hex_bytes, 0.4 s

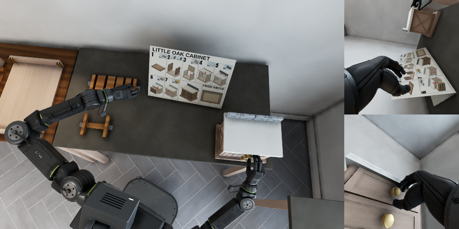R 370 1041 161, 7 9 99, 29 -95 6, 28, tips 13 19 105, 20 59 105, 5 60 105, -8 34 55, -18 33 50. L -175 966 455, 34 71 61, -93 35 12, 28, tips 13 -19 104, 20 -59 105, 5 -60 106, -8 -34 55, -18 -33 50. Base. Camera 2087, 1 94 33, 100 -1 0

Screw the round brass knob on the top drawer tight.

84A802810792814838A808008008008008008008008008008008008008008008007FB8127FF800800800A72800800800800800800800800800800800800800800800800800800
